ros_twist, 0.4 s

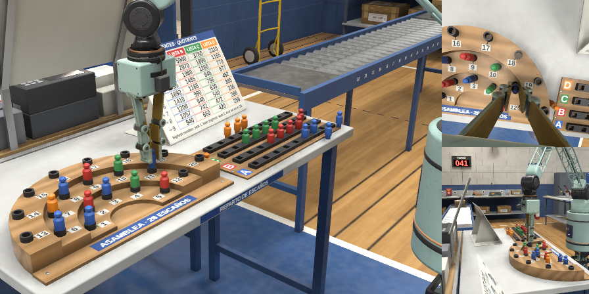R 662 496 930, 0 0 -100, 0 -100 0, 20. Base. Camera -308 1374 1487, 59 -71 -39, -76 -64 0

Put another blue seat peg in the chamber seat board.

twist: {linear: {x: 0.000, y: 0.000, z: -0.019}, angular: {x: 0.00, y: 0.00, z: 0.00}}
gripper: {position: 0.011}
cmd_vel: {linear: {x: 0.000, y: 0.000}, angular: {z: 0.000}}
